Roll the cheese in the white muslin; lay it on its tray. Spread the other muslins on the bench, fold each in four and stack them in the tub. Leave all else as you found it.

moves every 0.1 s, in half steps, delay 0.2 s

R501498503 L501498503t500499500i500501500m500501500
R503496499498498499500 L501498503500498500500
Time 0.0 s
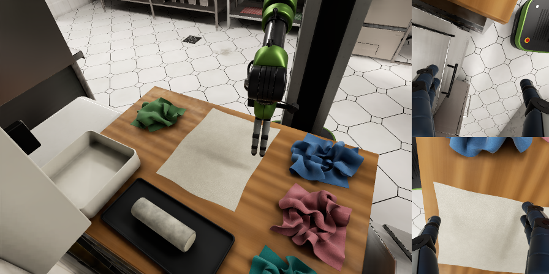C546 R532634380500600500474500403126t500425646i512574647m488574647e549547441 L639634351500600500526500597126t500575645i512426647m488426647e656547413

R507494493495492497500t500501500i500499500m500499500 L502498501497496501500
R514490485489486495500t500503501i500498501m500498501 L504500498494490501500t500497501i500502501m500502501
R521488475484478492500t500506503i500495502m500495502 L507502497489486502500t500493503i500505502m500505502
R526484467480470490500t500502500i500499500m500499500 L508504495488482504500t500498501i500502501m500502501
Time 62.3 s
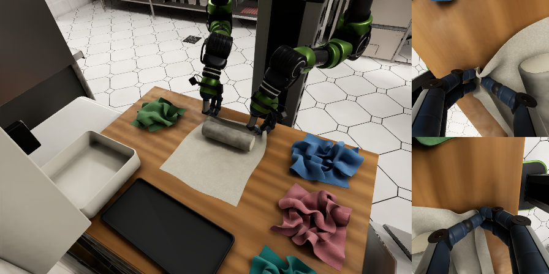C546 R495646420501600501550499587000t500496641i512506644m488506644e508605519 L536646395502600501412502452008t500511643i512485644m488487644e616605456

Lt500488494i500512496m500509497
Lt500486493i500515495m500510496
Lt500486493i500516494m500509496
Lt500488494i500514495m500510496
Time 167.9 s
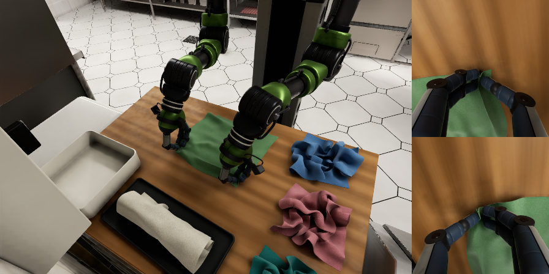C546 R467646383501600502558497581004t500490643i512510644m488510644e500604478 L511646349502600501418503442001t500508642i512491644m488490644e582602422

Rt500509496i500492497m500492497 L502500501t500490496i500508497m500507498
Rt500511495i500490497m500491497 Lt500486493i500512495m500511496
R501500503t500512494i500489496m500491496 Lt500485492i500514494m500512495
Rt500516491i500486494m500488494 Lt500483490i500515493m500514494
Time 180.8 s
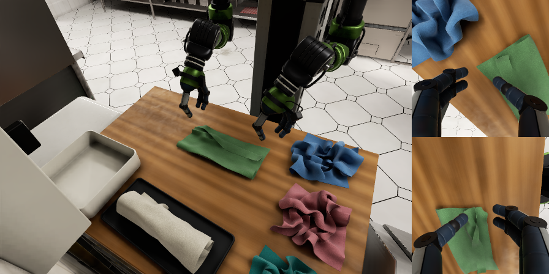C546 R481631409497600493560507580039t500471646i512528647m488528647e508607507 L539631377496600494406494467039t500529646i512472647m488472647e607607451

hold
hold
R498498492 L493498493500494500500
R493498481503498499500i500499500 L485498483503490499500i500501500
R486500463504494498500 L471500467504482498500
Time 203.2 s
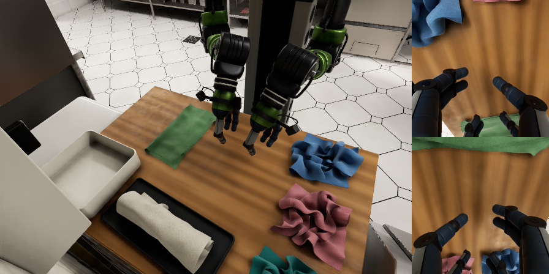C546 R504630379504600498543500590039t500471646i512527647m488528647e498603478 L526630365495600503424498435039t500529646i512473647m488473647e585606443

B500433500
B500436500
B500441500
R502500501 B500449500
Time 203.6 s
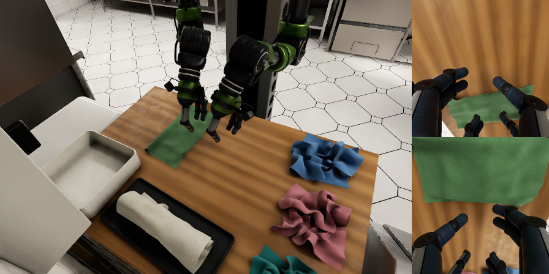C546 R480629393505600497543500590039t500471646i512527647m488528647e475603491 L502629379495600502424498435039t500529646i512473647m488473647e562606456

B500458500
R506500499 B500470500
R507500497501500503500 B500484500
hold
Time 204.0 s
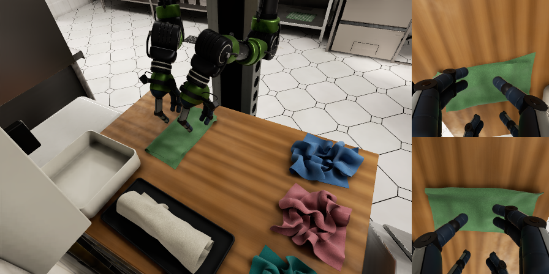C546 R460630404505600497543500590039t500471646i512527647m488528647e456603502 L482629390496600502424498435039t500529646i512473647m488473647e543606467

hold
hold
R500498504
hold
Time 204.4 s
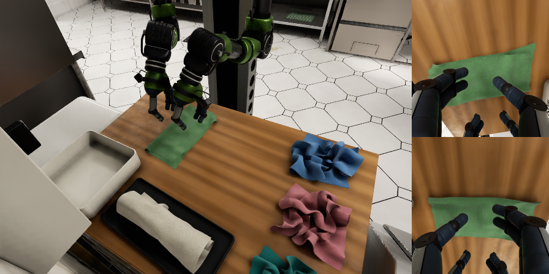C546 R457630405504600497543501590039t500471646i512527647m488528647e453602503 L480629391496600502424498435039t500529646i512473647m488473647e539606469

hold
hold
hold
hold
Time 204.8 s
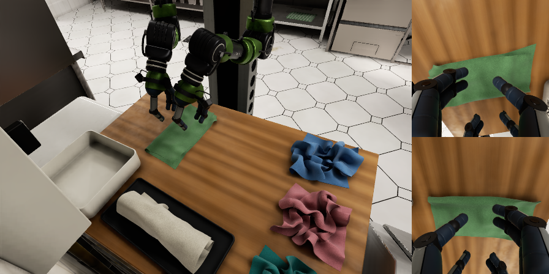C546 R457630405504600497543501590039t500471646i512527647m488528647e453603504 L480629392496600502424498435039t500529646i512473647m488473647e539606469

hold
hold
hold
R501508503t500499500i500501500m500501500 L500508504t500501500i500499500m500499500
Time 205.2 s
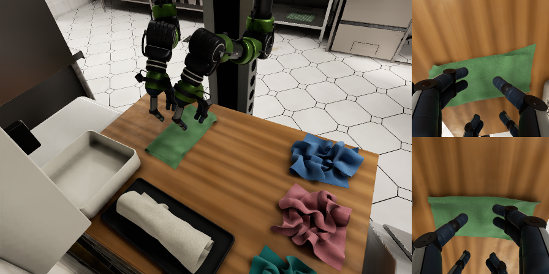C546 R458630405504600498543501590039t500471646i512527647m488528647e453603504 L480629391495600502424498435039t500529646i512473647m488473647e539606469

R502518504501502498500t500498500i500502500m500502500 L500518504501498498500t500502500i500498500m500498500
R506532506 L501532506502496497500
R508542505502504497500t500498500i500502500m500502500 L500544507505494496500t500502500i500498500m500498500
R508550505502504497500 L502552508505494496500
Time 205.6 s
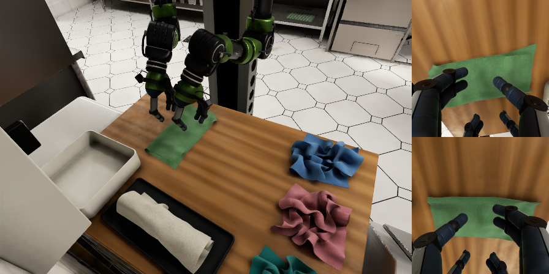C546 R458631405504600498543500590041t500470646i512528647m488528647e453603504 L480630392496600502424498435041t500530646i512472647m488472647e540606469

R508554505503504495500i500502500m500502500 L501554510505494496500i500498500m500498500
R507548507t500499500 L502548508502494497500t500501500
R507538507500502496500 L500538507i500499500
R504526505499502497500 L500526504501498498500
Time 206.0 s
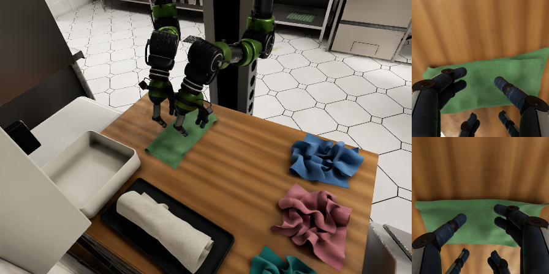C546 R459638406506600499545498589044t500469646i512530647m488530647e453603505 L480638392498600505426502433044t500531646i512470647m488470647e540607470

R502516504 L500516504
R501512503 L501512503
R499512502 L501512503
R499514502 L501514503
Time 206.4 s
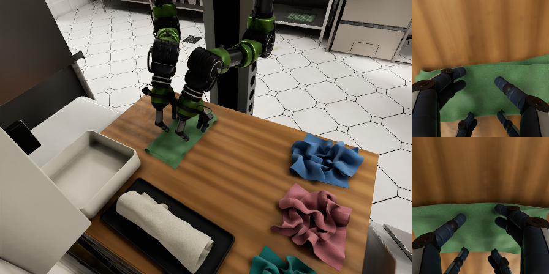C546 R460643407508600500546497589046t500468646i512531647m488531647e453603507 L480643393499600506427503431046t500532646i512469647m488469647e541607471

R499514502 L499514502
R501512503 L499512502
R501512503 L501510503
L501510503
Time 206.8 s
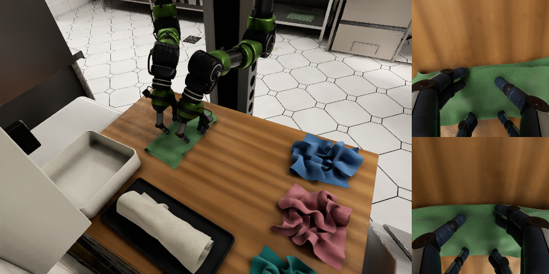C546 R460645406508600499546497589046t500468646i512531647m488531647e452604507 L480645393499600506427503431046t500532645i512469647m488469647e541607472

hold
Rt500499500
Lt500502501
hold
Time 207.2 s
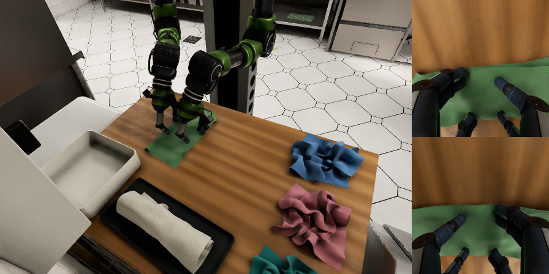C546 R460645406507600498546498589046t500469645i512531647m488531647e453603507 L480645393498600505427502431045t500531645i512469647m488469647e541607472

Ri500499500
Rm500499500 Lt500501501i500501500m500501500
Rt500504500i500496500m500496499 Lt500497499i500503499m500504499
Rt500509499i500493499m500492499 Lt500493499i500506499m500507499
Rt500512497i500490498m500490498 Lt500492499i500507499m500507499
Rt500513497i500489498m500490498 Lt500491499i500507499m500507499
Rt500508499 Lt500491498i500507499m500507499
Rt500502501i500496501m500497500 Lt500495499
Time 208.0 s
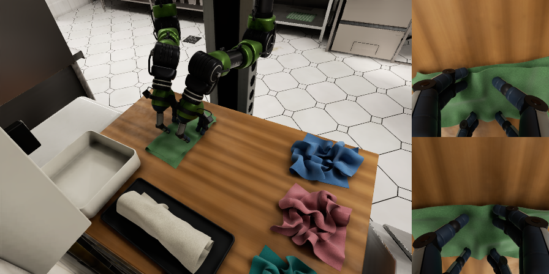C546 R460646406508600498546498589033t500475644i512526645m488524646e453604507 L479646393498600505427502431036t500526644i512473646m488473646e541607472

Rt500499501i500499501m500500501 Lt500498500i500502500m500503500
Rt500495502i500502502m500503501 Lt500500501i500500501
Rt500492502i500505502m500506501 Lt500501502i500499501m500500501
Rt500492502i500506502m500506501 Lt500502502
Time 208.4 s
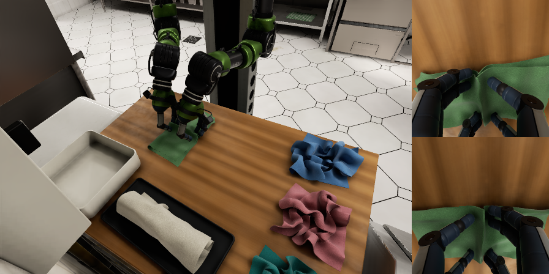C546 R460646406508600499546497589020t500482643i512520644m488519645e453604507 L480646393498600506427503432024t500520643i512479645m488479645e541607472

Rt500492502i500506502m500506501 Li500499501
Rt500492502i500506502m500505501
Rt500498501i500501501m500500501
Rt500503500i500498500m500496499 Lt500504501i500498500m500499500
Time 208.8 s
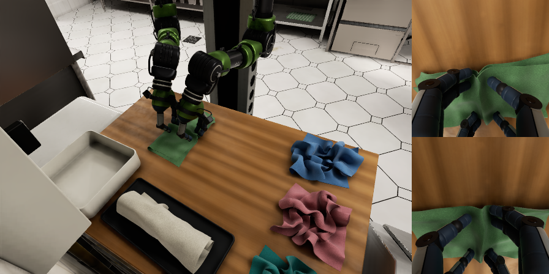C546 R460646406508600499546497589030t500476644i512523645m488525646e453603507 L480646393498600505427503432024t500520644i512479646m488478646e541607472

Rt500508498i500495499m500492498 Lt500505502i500497501m500498501
Rt500509498i500494499m500492498
Rt500510497i500491498m500491498 Lt500504502i500499501m500500501
Ri500493499
Rt500502500i500497500m500497500 Lt500505502i500500501
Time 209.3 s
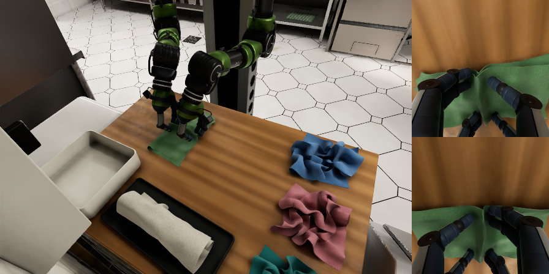C546 R460646406508600499546497589020t500482643i512519644m488519645e453604507 L480646393498600505427503432025t500520644i512478646m488478646e541607472

Rt500499502i500500502m500500501
Rt500497502i500501502m500502501 Lt500506502
Rt500497502i500502502m500503501
Rt500497502m500502501
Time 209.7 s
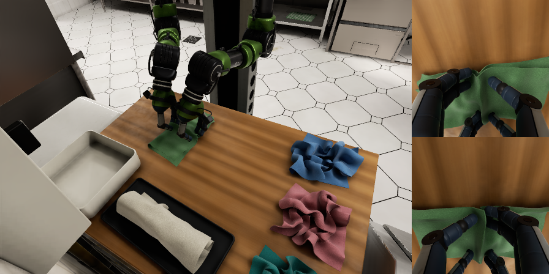C546 R460646407508600499546497589011t500487642i512514644m488514644e453603507 L480645393498600505427503431025t500521645i512478647m488478647e541607472

Rt500496502m500502501 Lt500506501m500499500
Ri500503502m500502501 Lt500507501
Lt500499500i500502499m500502499
Rt500495502i500504502m500502501 Lt500494499i500505499m500505499
Rt500494502m500503501 Lt500489497i500508498m500508498
Ri500505502 Lt500487496i500509497m500510497
Rt500499501i500502501m500500501 Lt500486494i500511496m500512496
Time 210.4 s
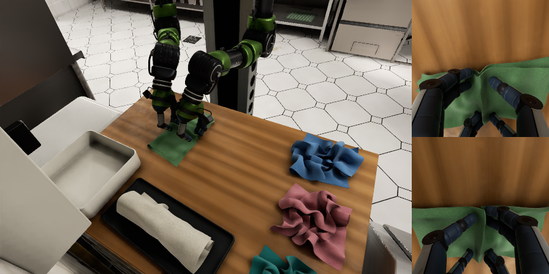C546 R460646406508600499546497589014t500485644i512515645m488517646e453603507 L480646393498600505427502431024t500521645i512480646m488480646e541607472

Rt500502500i500499500m500497499 Lt500490497i500508498
Rt500505498i500496499m500494498 Lt500496499i500503500m500506499
Rt500505499i500497500 Lt500498501i500501501m500504500
Rt500508497i500494499m500493498 Lt500495499i500504499m500507499
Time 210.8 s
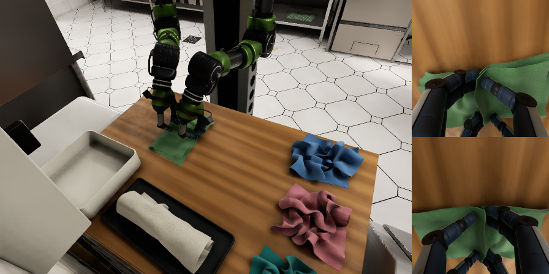C546 R460646406508600499546497589015t500485644i512515645m488517646e453604507 L480646393499600506427503432004t500509641i512490643m488486644e541607472

Rt500511495i500491497m500491497 Lt500495499i500504499
Rt500517492i500486495m500486495 Lt500489495i500508497m500511496
Li500508497
Rt500513494m500490496
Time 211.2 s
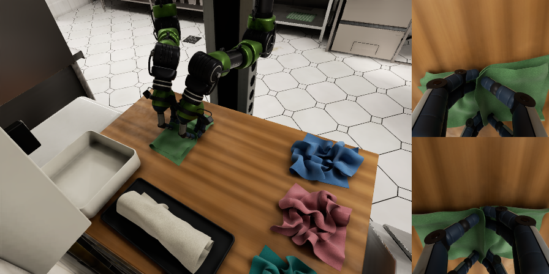C546 R460646406508600499546497589003t500491642i512511644m488511644e453604507 L480646393499600506427503431004t500509642i512490644m488487645e541607472

Rt500516492i500487495m500488495 Lt500484492i500513495m500516494
Rt500517491i500486495m500487495 Lt500482491i500514494m500517493
Li500515494m500517493
Rt500518491i500486494 Lt500482490i500515493m500517493
Rm500486494
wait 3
R500494504 L501496503497500501500
R500484504499502502500 L501484503496502502500
R498466503495502504500i500486494 L499466502495506504500m500517493
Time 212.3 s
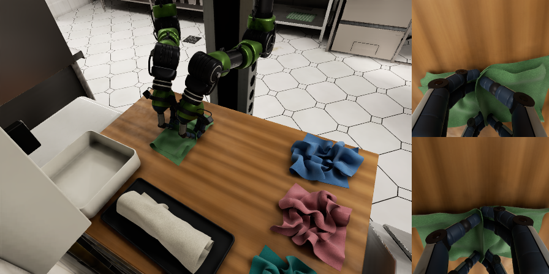C546 R460646406508600499546497589000t500492642i512509644m488509644e453604507 L480646393499600506427503432001t500508642i512491644m488489645e541607472

R498448503492504505500t500519490 L498450503494510506500
R495434504488504507500 L493434503492512509500
R491428506486506507500i500485494 L490428505489512510500i500515493m500516493
R484426506485506509500m500485494 L483426504488510511500
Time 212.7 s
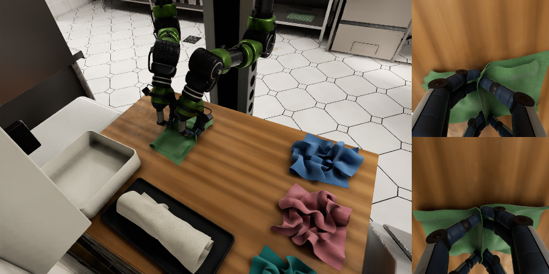C546 R459642406506600497547500588000t500492642i512509644m488509644e453604508 L479642393497600504426501433000t500508642i512491644m488490644e541607472

R478426508485508509500 L478426505486510510500
R471428508482508510500i500485493 L471428505485510512500
R466432509481508511500t500520489m500485493 L465430506485510512500
R459438509479508510500 L458436506484510514500
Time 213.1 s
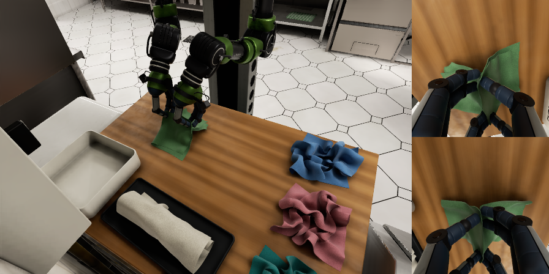C546 R457631407502599489549509587000t500492642i512508644m488509644e453604509 L477631393492600498422492438000t500508642i512491644m488491644e541607472

R452442507478508512500 L452442505482510513500
R446450503480508513500 L443450499482508513500t500481490
R442456498481508511500 L438454496481508511500
R437464495482508513500 L434462491484506511500
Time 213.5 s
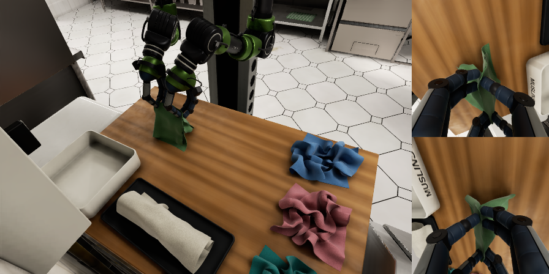C546 R451621407496598478552520583000t500492642i512508644m488509644e452605512 L471621393485598490420482443000t500508642i512491644m488491644e540607471

R435470494484508511500 L433470490485506509500
R436476492486508510500 L432476487485504509500
R439480492486506510500 L437482488486502507500
R448486493490506508500 L447488490488502507500
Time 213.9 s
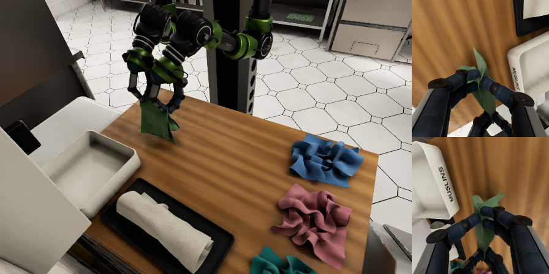C546 R442615406489594469554532578000t500491642i512508644m488509644e451605515 L461615392479596482419473449000t500508642i512491644m488491644e537606468

R460492496491504506500 L459492493
R476496497 L476496497495500504500
R488498500
hold
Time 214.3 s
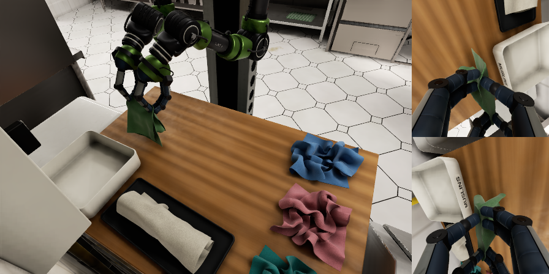C546 R433612404484592464555539574000t500491642i512508644m488508644e450605515 L452612390476594476419467452000t500508642i512491644m488491644e533605466

hold
L501498503
hold
hold
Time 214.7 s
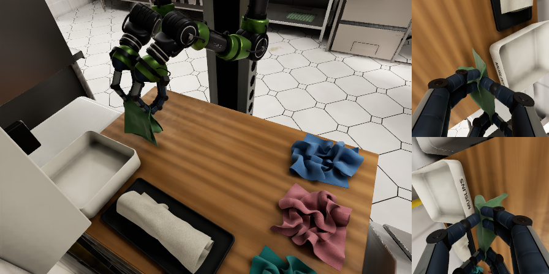C546 R431612404483591463555540573000t500491642i512508644m488508644e449606516 L450612389475593475420465452000t500508642i512491644m488491644e533605466

hold
hold
hold
hold
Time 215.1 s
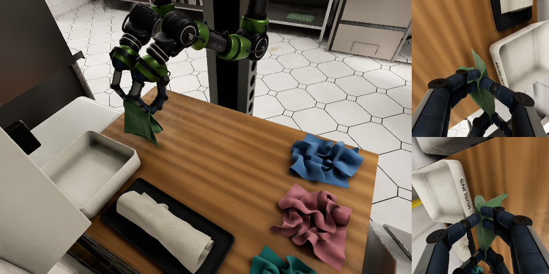C546 R431612404483591463555540573000t500491642i512508644m488508644e449606516 L450612389475593475420465452000t500508642i512491644m488491644e533605466

hold
R495502497499500502500 L495502497
R488504492496502502500 L487504491497500501500
R476508485492502505500 L476508482496500502500
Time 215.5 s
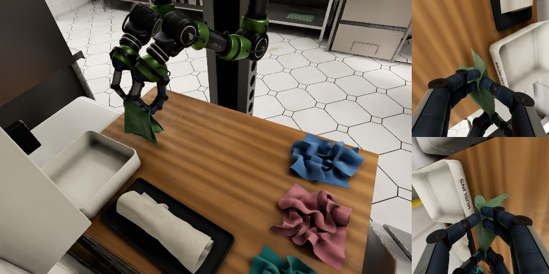C546 R431612404483591463555540573000t500491642i512508644m488508644e449606516 L450612389475593475420465452000t500508642i512491644m488491644e533605466

R468510479491504506500 L467512477495500504500
R461514472488504507500 L460514470494498506500
R457516467488504507500 L455514466494498506500
R456516465487504506500 L454514464493498507500
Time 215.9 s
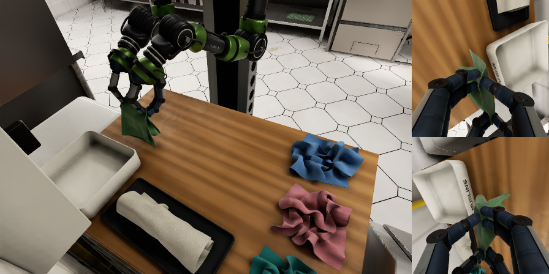C546 R428613402481590461555543572000t500491642i512508644m488508644e449606516 L447613387474593474420464452000t500508642i512491644m488491644e531605464

R456516462488502507500 L456516462494498506500
R457516460487502509500 L456516457494498506500
R458516459487500509500 L457516456494496506500
R456516457487500509500 L457514456494496506500
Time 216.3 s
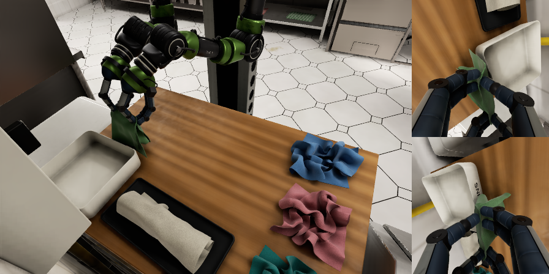C546 R421616396477587456555549568000t500491643i512508644m488508644e448605514 L440616381471591471421460453000t500508642i512491644m488491644e528604461

R459514457488500507500 L460514455494496506500
R460514455490500508500 L460512455494498506500
R461514454490502508500 L461514454494498506500
R462514452491500506500 L462514452
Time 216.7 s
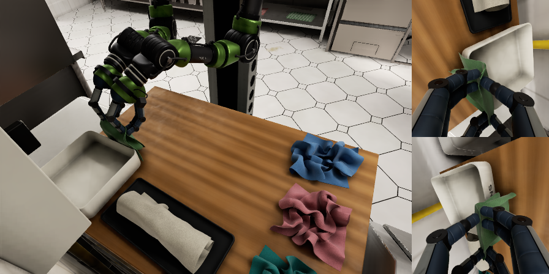C546 R415618389474583450553555564000t500491643i512508644m488508644e447605511 L433618373470590468423457452000t500508642i512491644m488491644e523602457

R461516454491500506500 L462516452497496505500
R461516454491500503500 L462516452
R462518456491500503500 L461516454501496503500
R462518456492500502500 L463518455
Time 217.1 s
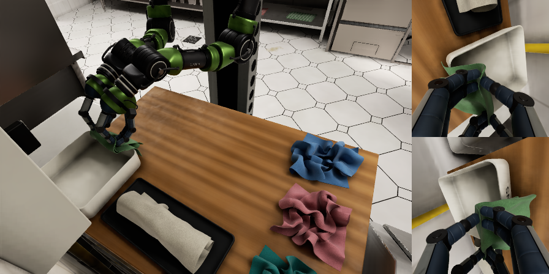C546 R408621381471579447551560561000t500491643i512508644m488508644e446603506 L427621366468588465425454453000t500508642i512491644m488491644e518599452

R462520456492500502500 L462520456502496501500
R462522456 L462522456
R463526457 L463524457501496503500
R462528459497500501500 L465526458501496503500
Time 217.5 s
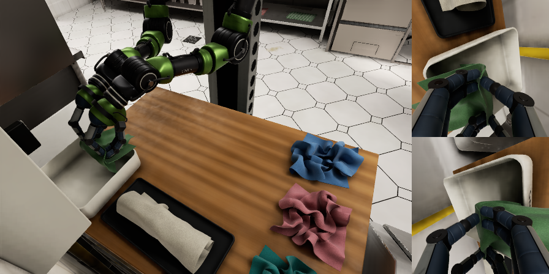C546 R402624373470577443550563559000t500491643i512508644m488508644e443601500 L421624358468588465426454451000t500508642i512491644m488491644e513595446

R464532460 L467530460502496501500
R465534461499500502500 L465534461500496500500
R466536464 L466536464501496498500
R468540465 L468540465
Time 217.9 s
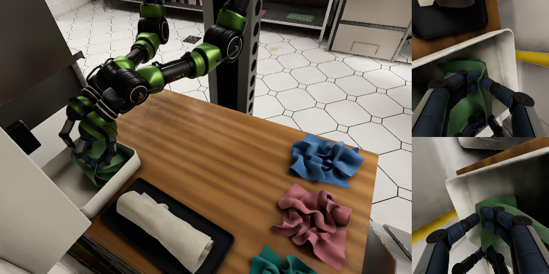C546 R396629366470576442550564558000t500491643i512508644m488508644e441598494 L415628351468588465428454449000t500508642i512491644m488491644e507590440

R469540466501500498500 L469540466499498497500
R471538467505500496500 L473540468
R473536471507500493500 L475536472497498498500
R477530476507500493500 L481530478
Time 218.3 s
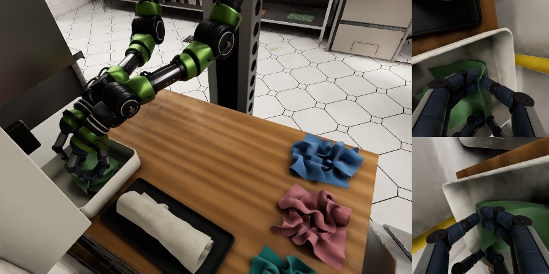C546 R391635360469576442550565558000t500491643i512508644m488508644e438594486 L409635345469589465428455447000t500508642i512491644m488491644e501583434

R485524483507500493500 L486522484
R491512492 L494514491
R497504498
hold
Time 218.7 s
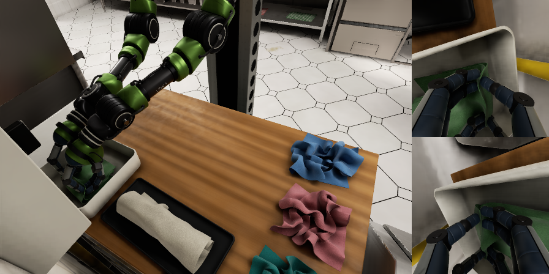C546 R387641355472579445552560560000t500491643i512508644m488508644e435589479 L405641340471589464428455447000t500508642i512491644m488491644e494574428

hold
hold
hold
hold
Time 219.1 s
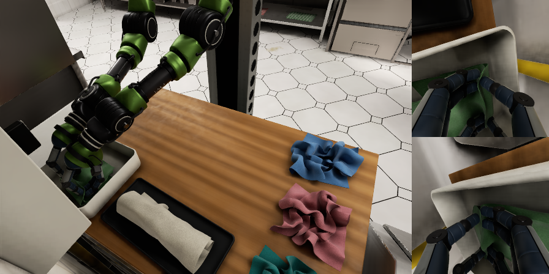C546 R386642355473580446553559561000t500491643i512508644m488508644e434588477 L405642340471589464428455447000t500508642i512491644m488491644e493571426

R499496502t500518491i500487495m500488495 L502496504t500484491i500513494m500514494
R500496500t500516492i500488495m500489496 L501494503t500485493i500512495m500513495
R500494500t500512495i500492497m500492498 L502494501t500490496i500509497m500509497
R500494500t500501500i500501500m500501501 L502492501t500501500i500499500m500499500
R500492500t500493502i500507502m500507502 L502492501t500508503i500493502m500493502
R500492500t500490502i500509502m500509502 L502490501t500510503i500491502m500492502
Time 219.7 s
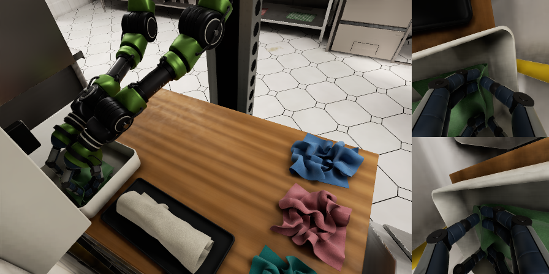C546 R386641354473580446553559561000t500491643i512508644m488508644e434587477 L405642339471589464428455447000t500508643i512491645m488491645e492571426

R500490500t500488502i500510502m500510502 L502488501t500511503i500491502m500491502
R500488500t500494501i500506501m500506501 L502486501t500506501i500495501
R503484499t500495500i500505500m500505500 L502484501t500505500i500495500m500495500
R506480499t500497500i500504500m500504500 L504480500
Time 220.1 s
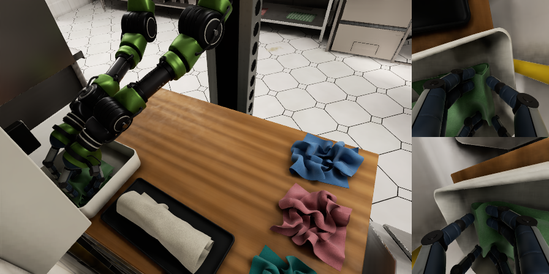C546 R386641354473580446553559561020t500480645i512518647m488518647e434587477 L405641339471589464428455447020t500519646i512482647m488483647e492571426

R512476500496502502500 L511476502m500497500
R518470505491504506500t500498500i500503500m500503500 L517468506500502500500t500502500i500497500m500497500
R534456517487506509500 L535456515t500502500i500498500
R550440530486506510500t500498500 L551440528502504501500t500502500i500498500
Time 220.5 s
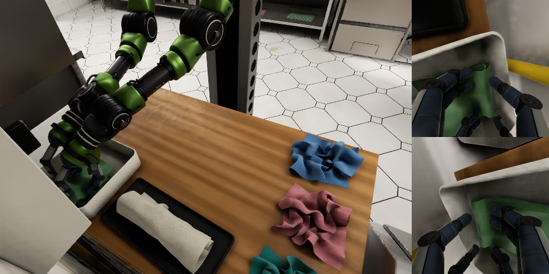C546 R387638353472579446553560560028t500477645i512522647m488522647e434587477 L405638338471589464428455447027t500523646i512479647m488478647e493572426

R563432550490506508500t500499500 L567432548499506502500
R571432567497504505500t500499500i500501500m500501500 L577432566496508502500t500501500i500499500m500499500
R576442582504502500500 L584442580496510500500
R583452586509500497500t500499500i500501500 L591454584497510498500t500501500i500499500m500499500
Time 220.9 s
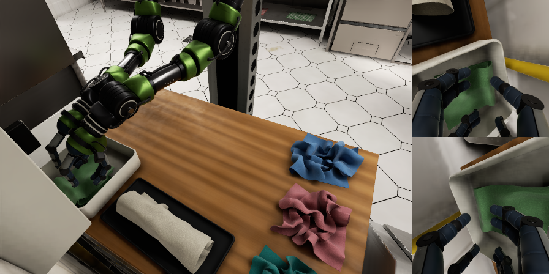C546 R394630358467574442552566554031t500475645i512523647m488524647e439593484 L412629343469588465427454449031t500525646i512476647m488477647e501582433

R585464586513496494500 L595464585499510494500
R589470583516494494500 L599472583500508493500
R593478581517492492500 L601478579502508489500
R597482579518492490500m500501500 L605482577505506489500m500499500
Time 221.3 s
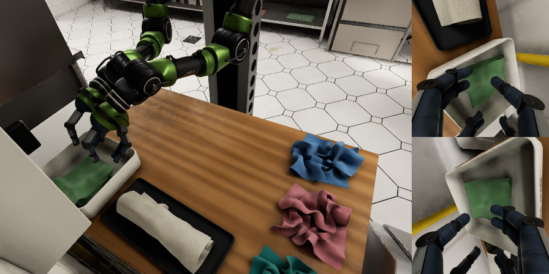C546 R406622371468577445553563557033t500474645i512524647m488524647e444600496 L426622355468588464424454454033t500526646i512476647m488476647e514595445

R599488575521492490500 L607488574508504488500
R601492572521492490500 L611494571509502489500
R602496568522492488500 L612498567512500489500
R604500564522492488500 L614500563514498490500
